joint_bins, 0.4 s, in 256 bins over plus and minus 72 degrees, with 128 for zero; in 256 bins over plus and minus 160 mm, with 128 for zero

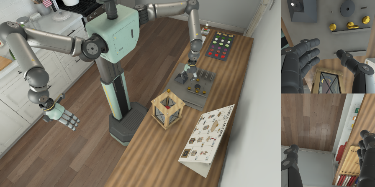R joints 40 138 -50 121 -71 30 67, 202 -593 423, 1 0 -100, 91 41 1, 126, tips 0 -75 145, 23 74 147, 0 74 147, -23 74 147. L joints 99 46 -122 105 -63 -1 -34, 495 274 169, 1 0 -100, 100 -1 1, 35, tips 0 27 145, 23 -26 146, 0 -26 147, -23 -25 146. Torso joints 930. Base. Camera 810 -639 1188, -41 44 -80, 78 62 -6

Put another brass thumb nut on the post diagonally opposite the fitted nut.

128 128 128 128 128 128 128 255 128 128 128 128 128 128 128 128 128 128 128 128 121 134 131 118 129 127 167 72 128 128 128 128 128 128 128 128 128 128 128 128 127 128 128 128
